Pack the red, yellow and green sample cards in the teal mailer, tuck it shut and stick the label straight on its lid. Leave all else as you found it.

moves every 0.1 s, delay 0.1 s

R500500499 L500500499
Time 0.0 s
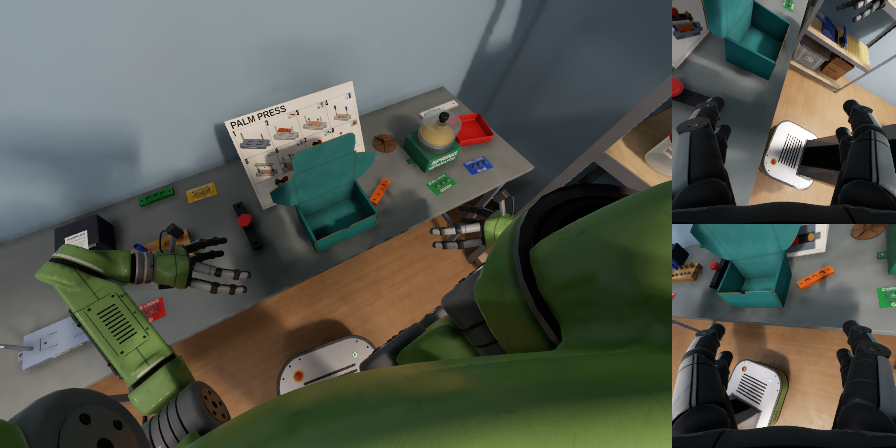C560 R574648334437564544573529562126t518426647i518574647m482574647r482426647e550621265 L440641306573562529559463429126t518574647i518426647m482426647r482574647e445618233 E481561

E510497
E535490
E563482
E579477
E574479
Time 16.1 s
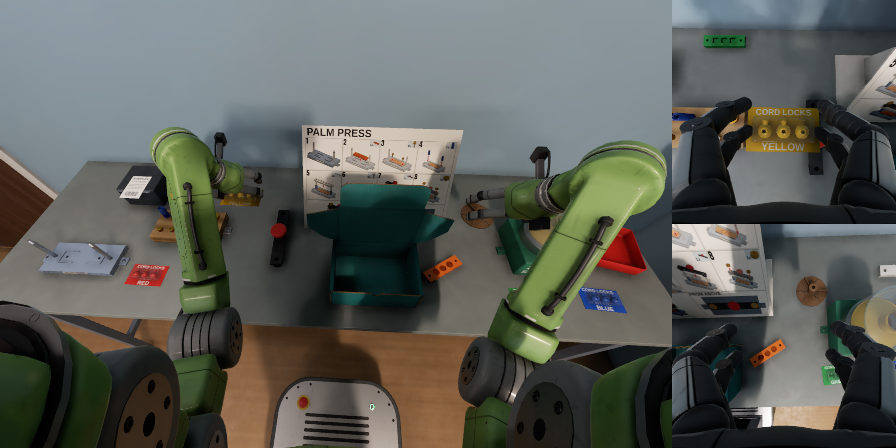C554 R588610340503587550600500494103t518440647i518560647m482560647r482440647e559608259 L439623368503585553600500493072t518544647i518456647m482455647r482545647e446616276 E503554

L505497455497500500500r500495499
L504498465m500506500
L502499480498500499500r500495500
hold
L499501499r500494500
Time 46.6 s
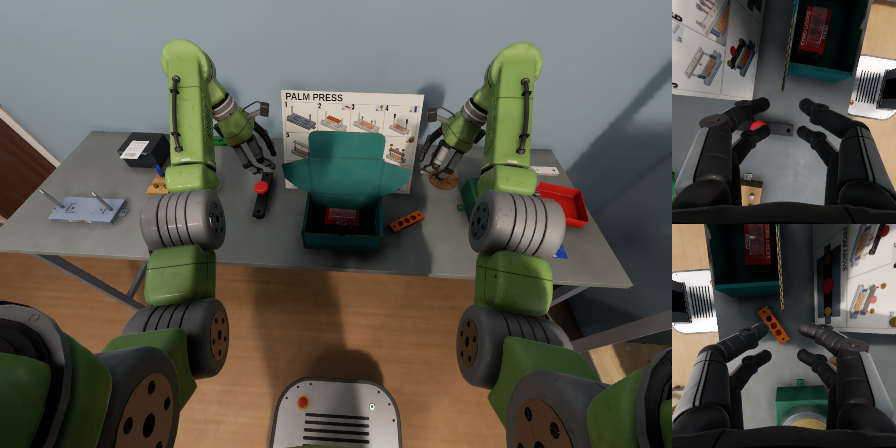C554 R560616380466594503511500599031t518476647i518524646m482524647r482476647e564577305 L454616387536593501503500400032t518524647i518476647m482476647r482524647e441581311 E503554

L496500504500508501500
hold
hold
hold
hold
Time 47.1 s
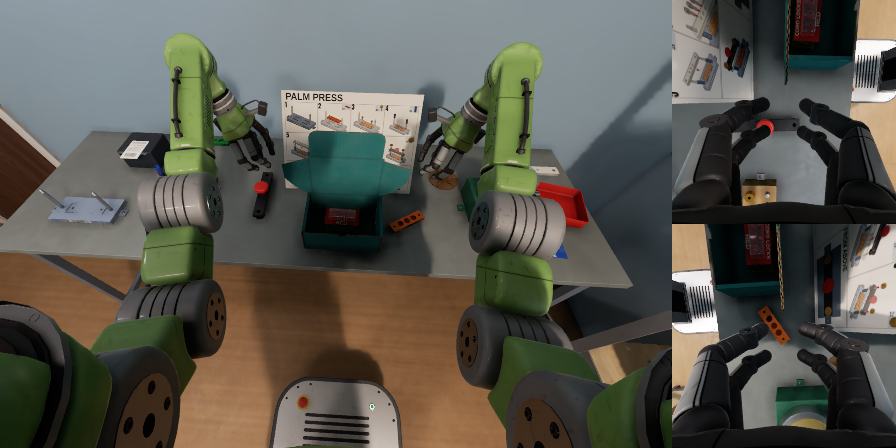C554 R560616380466594503510501599031t518476647i518524646m482524647r482476647e564577305 L452616389535594497493499400032t518524647i518476647m482476647r482524647e441577316 E503554

L500499499
R498501499t500505500i500496500m500495500r500505500 L503500498t500495500i500506500m500505500r500494500
R493502500501499500500 L509501497
R486504501501498500500t500505500i500496500m500495500r500505500 L517503497501500501500t500495500i500506500m500505500r500494500
R479505502501497501500t500505500i500496500m500495500r500505500 L524505497t500495500i500506500m500505500r500494500
R475507502t500505500i500496500m500495500r500505500 L528507496t500495500i500506500m500505500r500494500
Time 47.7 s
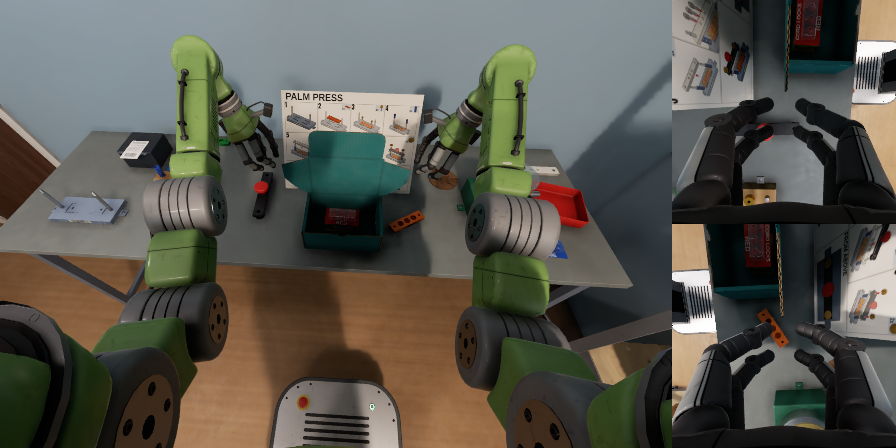C554 R557617381466594503509500600023t518481646i518520646m482519647r482481647e563578305 L456617388534594498493500400022t518519647i518481647m482480647r482519647e443579315 E503554

R474507501500499500500t500505500i500496500m500495500r500505500 L529507496t500495500i500506500m500505500r500494500
R477506500t500505500i500496500m500495500r500505500 L525506497t500495500i500506500m500506500r500494500
R481504500t500505500i500496500m500495500r500505500 L518504497t500495500i500506500m500506500r500494500
R487503499t500505500i500496500m500495500r500505500 L512502498t500495500i500506500m500506500r500494500
R492501499t500505500i500495500m500495500r500505500 L507501498t500495500i500506500m500506500r500494500
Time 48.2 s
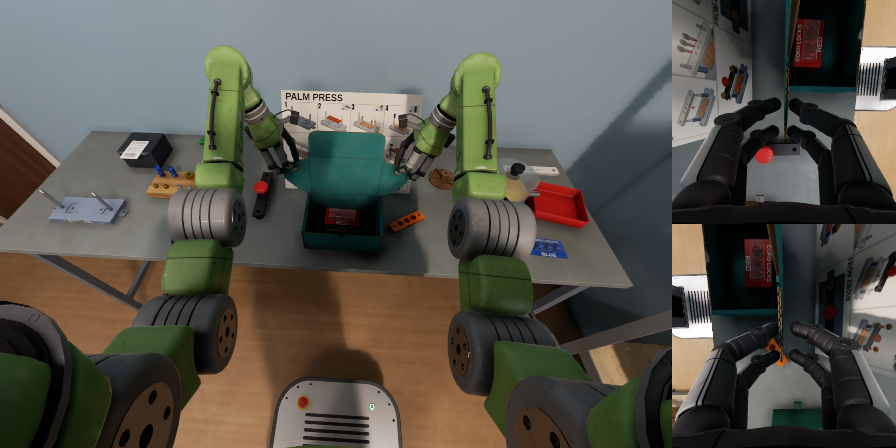C554 R544621382466594502507500600010t518489647i518515646m482513647r482488647e557581306 L470621387534594498493500400006t518511647i518490647m482488647r482511647e449583314 E503554

R497500499500501500500t500505500i500495500m500495500r500505500 L504500498500499500500t500495500m500506500r500495500
R499499498500503500500t500499500i500495500m500495500r500505500 L502500497500497500500t500498499i500505498m500503499r500495498
R499499496500506500500i500495500m500499500r500504500 L501500496500494500500t500494497i500512494m500509495r500490495
R499500494500509501500i500495500r500501499 L500500495499491500500t500490494i500517490m500515491r500484491
R499500493499512501500t500504499i500497499m500494498r500505498 L501500493499488500500t500489494i500517491m500517491r500483491
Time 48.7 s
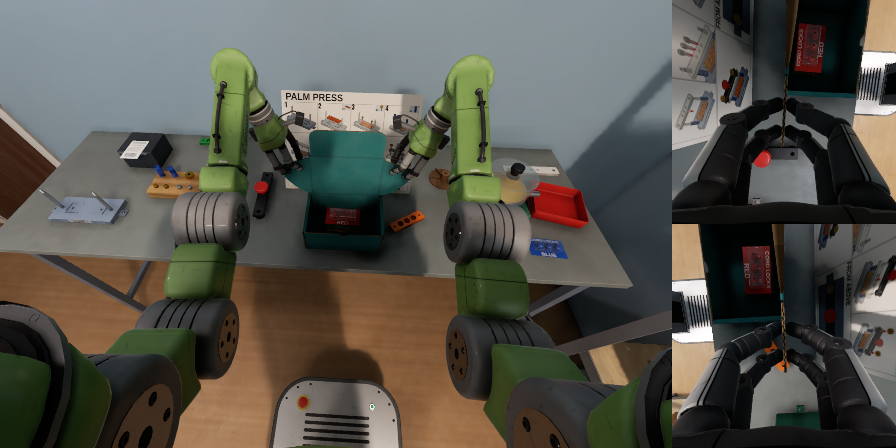C554 R542621382466594504512500599002t518491647i518509647m482509648r482493647e556582304 L472621387534594499498500400000t518508647i518493647m482492647r482507647e450584312 E503554

R498500492499515500500t500509497i500491496m500487495r500511495 L501499492499485500500t500489494r500485492
R498499492499517500500t500513494i500486492m500481491r500517492 L501499491499483500500
R497499491499518501500t500513494i500485492m500480490r500517491 L502499491499481499500t500489495
R496499492499519501500e496512489 L502499491499481499500e502504486
R495499492499519501500e496512490 L503499492499481500500e503503486
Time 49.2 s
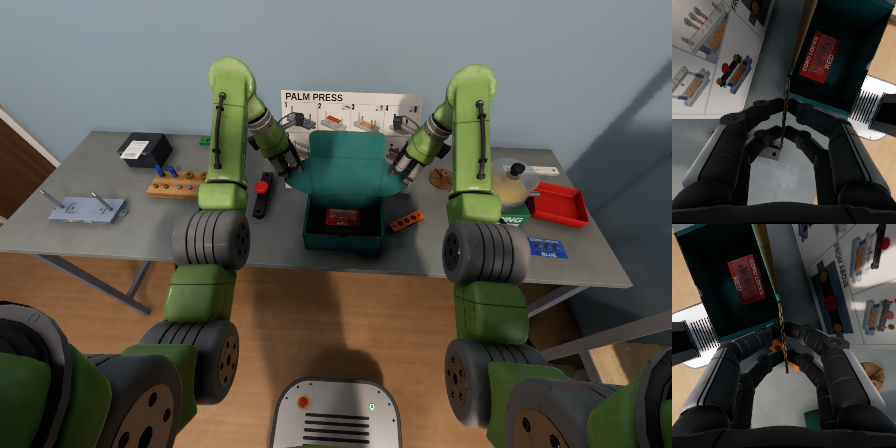C554 R542621378468594512539502592000t518492647i518506646m482509647r482495646e555586297 L472621383533594507526498404000t518508646i518494646m482492646r482506646e451588305 E503554

R495499492499519501500r500515492e495509489 L504499492499481500500e504505488
R495499493499519501500e495506489 L505499492499481499500e504506488
R494500493499519501500e495505489 L506499492499482499500e504506488
R493499493499519501500 L506499493499481499500e504506489
R493499494500519501500 L506500493499481499500e505505489
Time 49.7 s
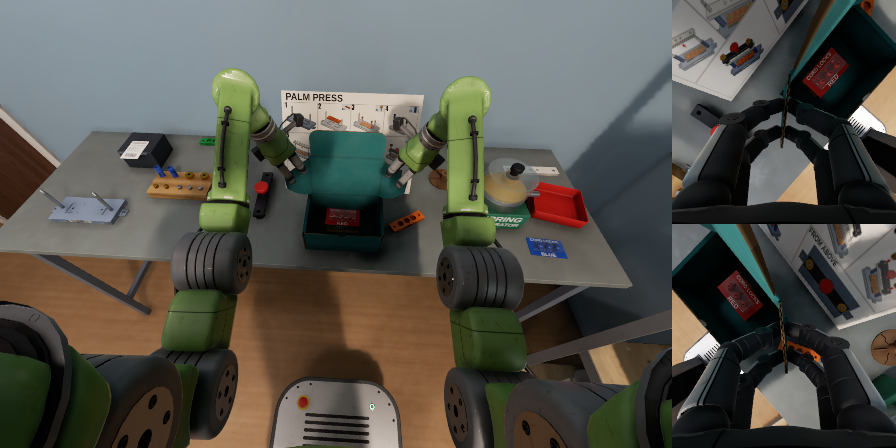C554 R539622375473594521569504572000t518493646i518507646m482508647r482495646e552591290 L474621380529594517558496419000t518508646i518494646m482492646r482506646e452591298 E503554

R493499495500519501500 L507500493499481499500e505504490
R492500494500518501500 L507500493500481499500e505506489
R492500494501518502500 L507500493501482499500e505508487
R492500493502518502500e497504494 L508500492502482498500e505511487
R492501493503518502500 L508501492503482498500
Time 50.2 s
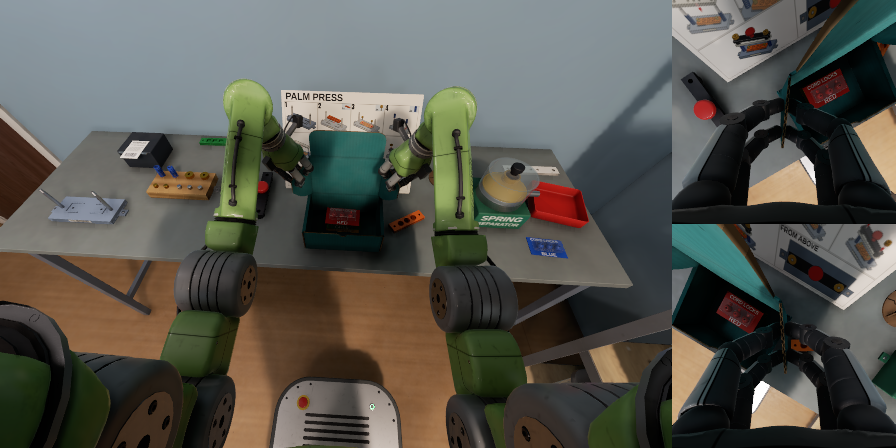C554 R536621373480593530590505543000t518493646i518507646m482508647r482495646e549594284 L477621377523594526583495445000t518508646i518494646m482492646r482506646e455594291 E503554

R492502492505518502500 L508502492505482498500
R491503491507517502500 L507502491506483497500
R492503491508517502500 L507503489507484497500
R492504490509516502500 L507504489509484496500
R492506489511515503500 L507507488511485496500
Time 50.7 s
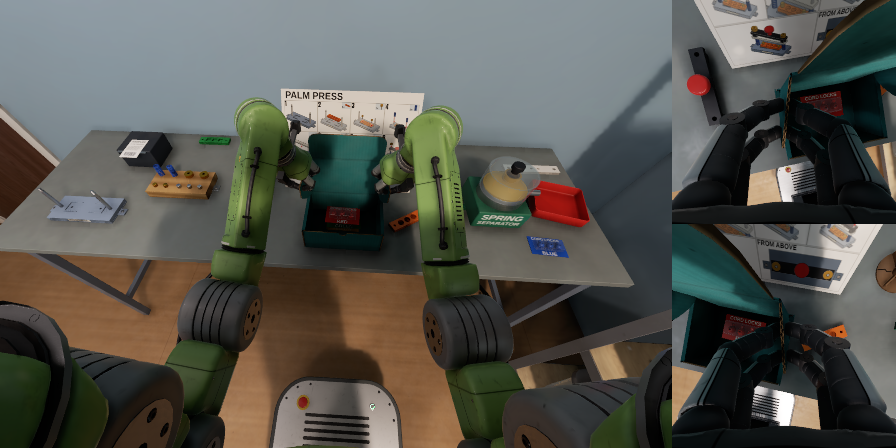C554 R532622369489589544599506512000t518493646i518507646m482508647r482494646e546600273 L480621373516590541596494474000t518508646i518494646m482492646r482506646e457600280 E503554

R493508488513513503500 L506508487512487496500
R494510487515511503500 L505510487514489496500
R494512487517508502500 L504512486516492496500
R496514486518505501500 L503514485518495496500
R497516486519502500500 L501516486519498497500
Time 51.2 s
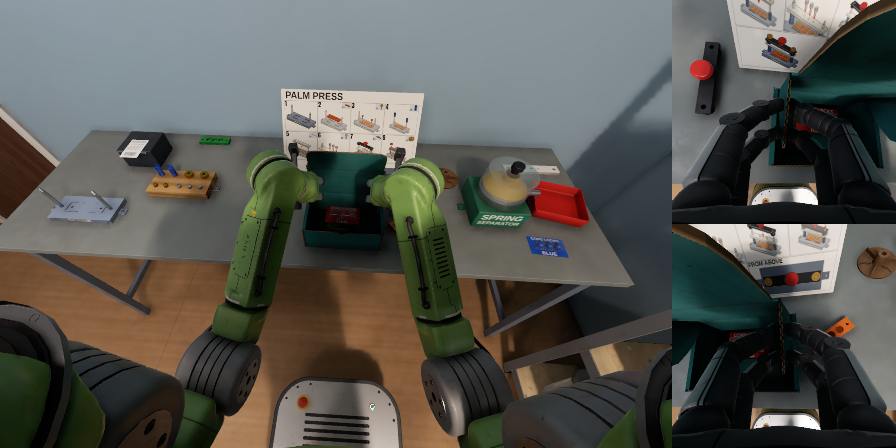C554 R529626364498575566599511491000t518493646i518507646m482508647r482494646e546611255 L482626368511576564599489495000t518508646i518494646m482492646r482506646e455613262 E503554

R498517487519501499500 L500517487520500499500
R499518488519500499500 L500518488520500499500
R500518490519499499500 L500517490518500499500
R500517492517499498500 L500516491517500499500
R499515494514500499500 L500514493514501500500
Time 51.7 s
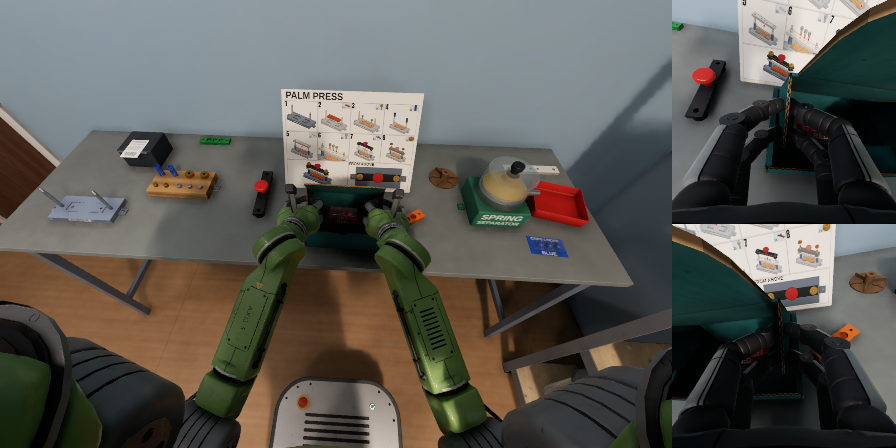C554 R529633359500548588599513492000t518493646i518507646m482508647r482494646e551622233 L482633362512549586599487494000t518508646i518494646m482492646r482506646e448624239 E503554

R499512495511500499500 L500511495511501500500
R499508497507499499500 L501507497507500500500
L501503499
hold
hold
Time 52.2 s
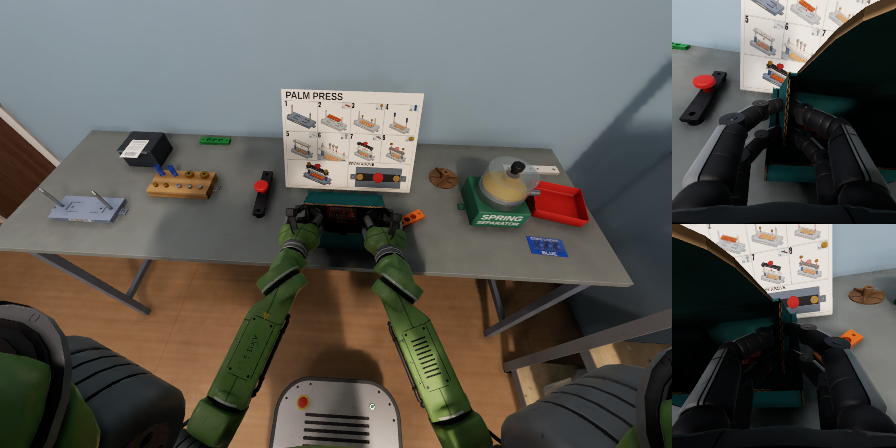C554 R528637357500533594599513495000t518494646i518507646m482508647r482494646e554626226 L482638360512534593599487491000t518507646i518494646m482492646r482506646e444627232 E503554

Rt500508496i500489495m500486494r500512495
Rt500503498i500496498m500495498r500504498
Rt500499500i500501500m500501500r500499500
Rt500499500i500501500m500501500r500499500
Rt500498500i500501500m500502500r500498500
Rt500498500i500502500m500502500r500498500
Rt500494500i500505500m500505500r500494500
Rt500492500i500509500m500507499r500492500
Rm500507499r500493500 Lt500489494r500485493
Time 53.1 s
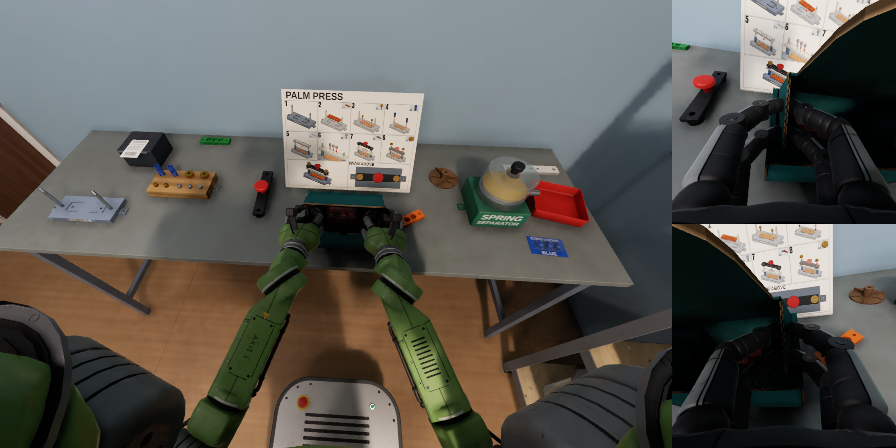C554 R528638357500533594599512495006t518490646i518512647m482513647r482490647e554626226 L482638360512534593599488491000t518507646i518494646m482492646r482506646e444627232 E503554

Ri500503500
R501500499m500502499
R502499497m500499500r500499500
R504497493m500498500
R505493483499498497500
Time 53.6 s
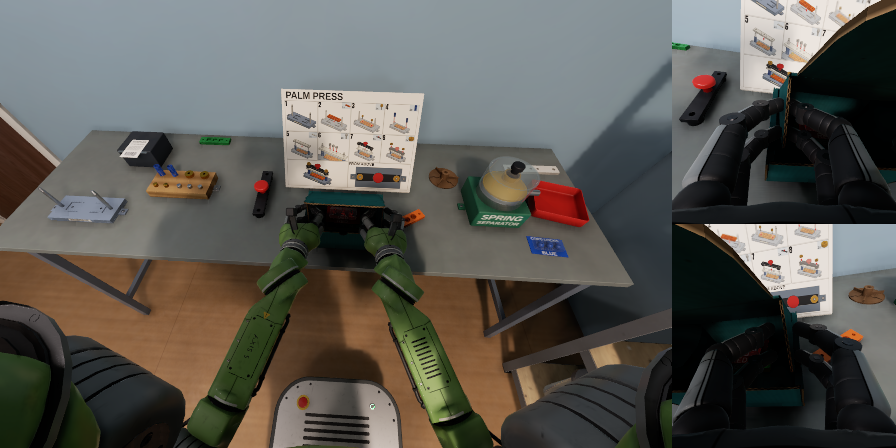C554 R529638356500533594599512495018t518483646i518517647m482519646r482484647e554626225 L482638360512534593599488491000t518508646i518494646m482492646r482506646e444627232 E503554

R506490476497496494500m500498500
R513489482492498494500 Li499515493
R521488494486500495500
R524489505482502497500
R523490513481502498500
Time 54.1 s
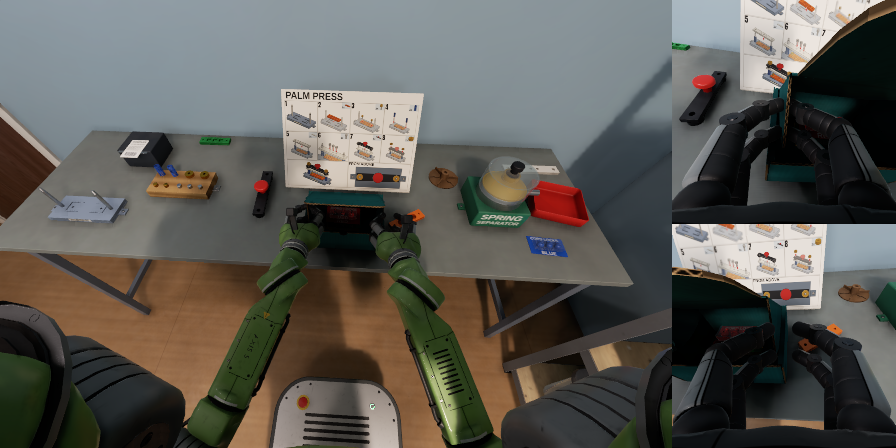C554 R535633349500544590600504498018t518483646i518517647m482517646r482483647e555620220 L482638360512534593599488491000t518508646i518494646m482492646r482506646e444627232 E503554

R520489525482500500500
R515488537484498503500
R506489546486495506500
R498492551489492508500
R489498550494490510500
